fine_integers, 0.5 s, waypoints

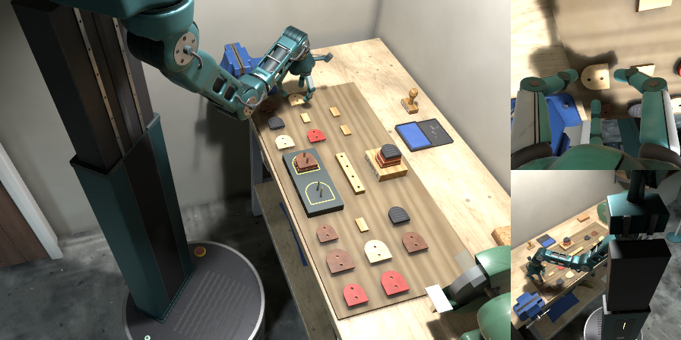R 172 522 905, 0 0 -100, 4 -100 0, 64, tips 0 -40 152, 35 20 153, -35 20 153. Base. Camera 550 -613 1870, -28 60 -75, 91 41 -1
17222,52201,90487,31380,588,-9,6405,0,-4030,15203,3476,2007,15266,-3511,2027,15288,0,0,0

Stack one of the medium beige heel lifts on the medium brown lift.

17348,52194,87909,31387,583,-11,5307,0,-3492,15226,2976,1707,15266,-3011,1727,15288,-10,0,-3
